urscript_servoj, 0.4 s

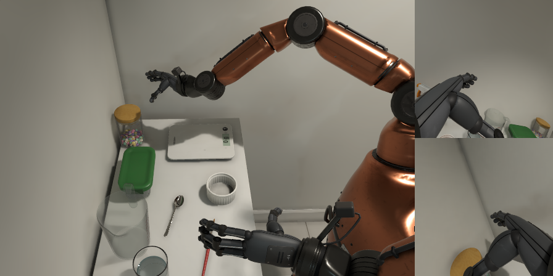R joints 31 55 20 77 23 -40 26, 726 -410 204, 92 16 -37, 17 -99 0, 81, tips 13 -31 89, 18 110 90, 3 110 91, -11 111 88. L joints 20 15 0 130 -60 -54 82, 498 169 348, 40 -87 -28, -91 -34 -24, 81, tips 12 31 89, 18 -110 90, 3 -110 91, -11 -111 87. Torso joints 138. Camera 561 525 851, -2 -74 -68, -100 3 0
servoj([0.5400, 0.9673, 0.3447, 1.3372, 0.4065, -0.6951, 0.4513]) # right
rq_move(0) # right
set_thumb([0.013, -0.031, 0.089]) # right
set_index([0.018, 0.110, 0.090]) # right
set_middle([0.003, 0.110, 0.091]) # right
set_ring([-0.011, 0.111, 0.088]) # right
servoj([0.3492, 0.2577, 0.0061, 2.2702, -1.0484, -0.9428, 1.4295]) # left
rq_move(0) # left
set_thumb([0.012, 0.031, 0.089]) # left
set_index([0.018, -0.110, 0.090]) # left
set_middle([0.003, -0.110, 0.091]) # left
set_ring([-0.011, -0.111, 0.087]) # left
set_torso([0.138])

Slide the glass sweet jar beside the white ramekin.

servoj([0.5372, 0.9554, 0.3429, 1.3429, 0.4165, -0.6910, 0.4463]) # right
servoj([0.3519, 0.2442, 0.0152, 2.2669, -1.0535, -0.9298, 1.4440]) # left
set_thumb([0.013, 0.031, 0.089]) # left
set_index([0.018, -0.110, 0.089]) # left
set_middle([0.003, -0.111, 0.090]) # left
set_ring([-0.011, -0.111, 0.088]) # left
set_torso([0.096])
